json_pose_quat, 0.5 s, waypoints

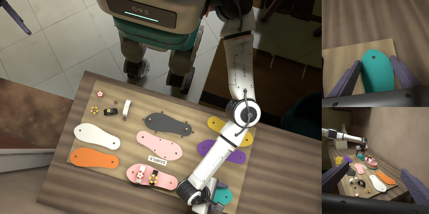R 327 -373 337, 52 84 -17, 84 -54 -10, 128. L 599 439 36, 1 60 -80, 100 -3 0, 74. Base. Camera 491 167 1072, -15 -5 -99, -29 96 -1
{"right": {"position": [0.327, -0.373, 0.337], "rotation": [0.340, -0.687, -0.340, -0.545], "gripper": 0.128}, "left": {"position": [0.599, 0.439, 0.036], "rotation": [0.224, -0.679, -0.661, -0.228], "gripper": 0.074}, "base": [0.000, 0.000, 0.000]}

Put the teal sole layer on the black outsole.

{"right": {"position": [0.327, -0.372, 0.337]}, "left": {"position": [0.597, 0.433, 0.048], "rotation": [0.215, -0.703, -0.635, -0.236], "gripper": 0.064}, "base": [-0.001, 0.000, 0.000]}
